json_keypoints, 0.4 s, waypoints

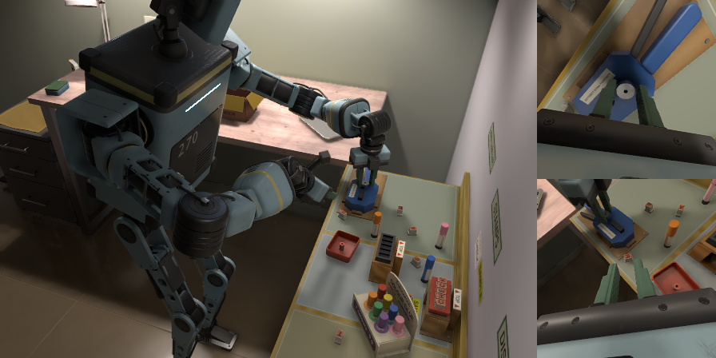R 460 63 1001, 36 67 -65, 88 -48 -2, 23. L 522 273 913, 1 0 -100, 83 56 0, 31. Base. Camera 707 -897 1770, -33 73 -59, 91 41 0
{"right": {"points": [416.7, -17.1, 1079.3, 441.1, 73.6, 1001.6, 478.4, 53.0, 1001.0]}, "left": {"points": [521.3, 273.7, 1032.5, 543.1, 287.7, 912.7, 501.1, 259.1, 912.4]}, "base": [0.0, 0.0, 0.000]}

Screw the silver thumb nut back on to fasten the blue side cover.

{"right": {"points": [416.9, -16.7, 1079.4, 441.3, 74.0, 1001.7, 478.6, 53.4, 1001.1]}, "left": {"points": [521.3, 273.3, 1032.5, 535.9, 283.1, 912.6, 508.3, 263.5, 912.4]}, "base": [-0.1, -0.2, 0.000]}
